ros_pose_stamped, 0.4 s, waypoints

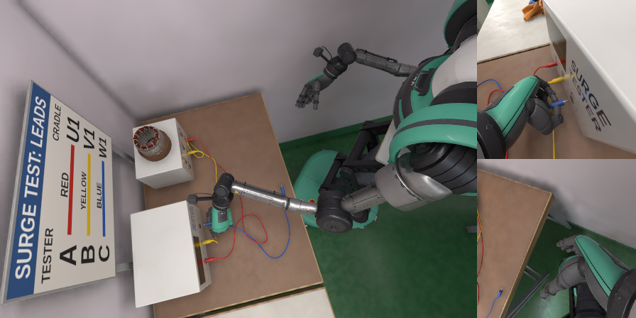R 340 -25 943, -15 85 -51, 64 -31 -71, 96, tips 15 -12 123, 21 106 124, 4 106 125, -13 107 122, -28 104 102. L 432 567 884, 41 24 -88, 72 -68 15, 1, tips 17 -34 106, 18 -56 108, 7 -45 62, -10 -43 55, -22 -42 51. Base. Camera 239 531 1751, 25 -26 -93, -85 -53 -9
right_pose: {position: {x: 0.3400, y: -0.0251, z: 0.9428}, orientation: {x: -0.802, y: -0.333, z: -0.106, w: 0.485}}
right_gripper: {position: 0.0960}
right_thumb: {thumb_x: 0.0150, thumb_y: -0.0120, thumb_z: 0.1231}
right_index: {index_x: 0.0211, index_y: 0.1057, index_z: 0.1242}
right_middle: {middle_x: 0.0040, middle_y: 0.1062, middle_z: 0.1253}
right_ring: {ring_x: -0.0125, ring_y: 0.1067, ring_z: 0.1216}
right_little: {little_x: -0.0281, little_y: 0.1044, little_z: 0.1022}
left_pose: {position: {x: 0.4315, y: 0.5665, z: 0.8840}, orientation: {x: -0.882, y: -0.400, z: -0.247, w: 0.026}}
left_gripper: {position: 0.0015}
left_thumb: {thumb_x: 0.0172, thumb_y: -0.0342, thumb_z: 0.1064}
left_index: {index_x: 0.0184, index_y: -0.0560, index_z: 0.1085}
left_middle: {middle_x: 0.0065, middle_y: -0.0454, middle_z: 0.0624}
left_ring: {ring_x: -0.0100, ring_y: -0.0432, ring_z: 0.0555}
left_little: {little_x: -0.0220, little_y: -0.0419, little_z: 0.0510}
base: {forward: 0.0000, left: 0.0000, turn_left: 0.000}

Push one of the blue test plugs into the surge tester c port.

right_pose: {position: {x: 0.3401, y: -0.0250, z: 0.9428}, orientation: {x: -0.802, y: -0.333, z: -0.106, w: 0.485}}
left_pose: {position: {x: 0.4340, y: 0.5686, z: 0.8805}, orientation: {x: -0.882, y: -0.400, z: -0.247, w: 0.026}}
left_gripper: {position: 0.0000}
left_thumb: {thumb_x: 0.0188, thumb_y: -0.0425, thumb_z: 0.1024}
left_index: {index_x: 0.0196, index_y: -0.0485, index_z: 0.1043}
left_middle: {middle_x: 0.0065, middle_y: -0.0455, middle_z: 0.0624}
left_ring: {ring_x: -0.0101, ring_y: -0.0436, ring_z: 0.0558}
left_little: {little_x: -0.0216, little_y: -0.0419, little_z: 0.0511}
base: {forward: 0.0001, left: 0.0000, turn_left: 0.000}
